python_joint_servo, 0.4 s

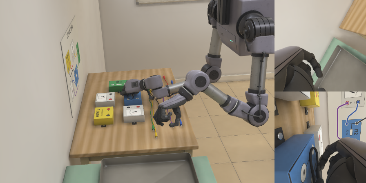R joints 3 -6 78 -72 -37 23, 543 -327 46, 22 -74 -63, 97 10 22, 6, tips 15 31 108, 22 62 109, 5 43 74, -11 40 66, -27 38 59. L joints 0 14 131 0 -83 -15, 462 360 207, 21 38 -90, -96 24 -12, 10, tips 16 -29 108, 22 -64 110, 5 -44 74, -11 -40 66, -27 -38 60. Torso joints 599. Base. Camera 704 1511 918, -11 -90 -42, -99 14 -6
right.servo_j([0.050, -0.104, 1.356, -1.253, -0.647, 0.393])
right.gripper.move(0.006)
right.move_thumb(0.015, 0.031, 0.108)
right.move_index(0.022, 0.062, 0.109)
right.move_middle(0.005, 0.043, 0.074)
right.move_ring(-0.011, 0.040, 0.066)
right.move_little(-0.027, 0.038, 0.059)
left.servo_j([-0.001, 0.248, 2.287, 0.004, -1.446, -0.259])
left.gripper.move(0.010)
left.move_thumb(0.016, -0.029, 0.108)
left.move_index(0.022, -0.064, 0.110)
left.move_middle(0.005, -0.044, 0.074)
left.move_ring(-0.011, -0.040, 0.066)
left.move_little(-0.027, -0.038, 0.060)
torso.move(0.599)
base.move(0.000, 0.000, 0.000)

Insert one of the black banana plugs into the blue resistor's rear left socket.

right.servo_j([0.083, -0.118, 1.319, -1.284, -0.728, 0.461])
right.gripper.move(0.007)
right.move_thumb(0.015, 0.030, 0.109)
right.move_index(0.022, 0.061, 0.109)
right.move_ring(-0.012, 0.040, 0.065)
left.servo_j([-0.001, 0.250, 2.287, 0.005, -1.446, -0.257])
left.move_thumb(0.016, -0.028, 0.108)
left.move_middle(0.005, -0.044, 0.075)
